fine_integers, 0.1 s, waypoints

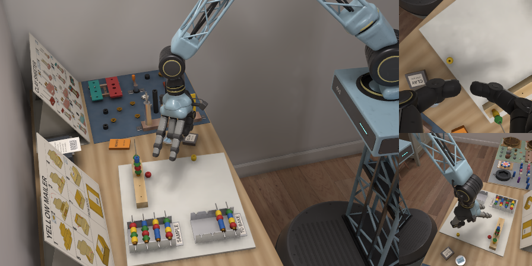R 689 -66 136, -9 11 -99, 58 81 4, 13, tips 0 -19 158, 30 122 159, 0 17 160, -30 124 158. Camera 841 1237 1228, -12 -76 -63, -99 16 0
68933,-6639,13553,-9249,-28762,-1172,1287,0,-1904,15804,3034,12229,15924,0,1713,15981,-3034,12374,15792

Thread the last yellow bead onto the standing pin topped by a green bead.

68196,-7028,12212,-9279,-28731,-1254,2472,0,-2617,15804,3034,12533,15608,0,2419,15987,-3034,12443,15671
